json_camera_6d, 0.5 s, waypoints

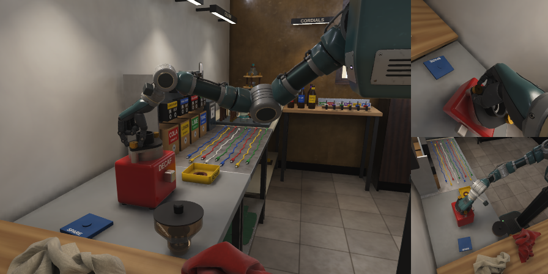R -220 17 896, 1 97 24, -99 -2 13, 14, tips 15 26 125, 15 68 125, 7 43 74, -9 40 66, -21 39 60. Base. Camera 1167, -1 -97 -25
{"arm": {"position": [-0.220, 0.017, 0.896], "rotation": [-0.136, 0.244, -0.960, -0.991, -0.022, 0.134], "gripper": 0.014, "thumb": [0.015, 0.026, 0.125], "index": [0.015, 0.068, 0.125], "middle": [0.007, 0.043, 0.074], "ring": [-0.009, 0.040, 0.066], "little": [-0.021, 0.039, 0.060]}, "base": [0.000, 0.000, 0.000]}

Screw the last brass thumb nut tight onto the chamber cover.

{"arm": {"position": [-0.220, 0.016, 0.897], "rotation": [0.414, 0.219, -0.883, -0.910, 0.105, -0.401], "gripper": 0.014, "thumb": [0.015, 0.026, 0.124], "index": [0.015, 0.068, 0.125], "middle": [0.007, 0.043, 0.074], "ring": [-0.010, 0.040, 0.066], "little": [-0.021, 0.039, 0.060]}, "base": [0.000, 0.000, -0.001]}
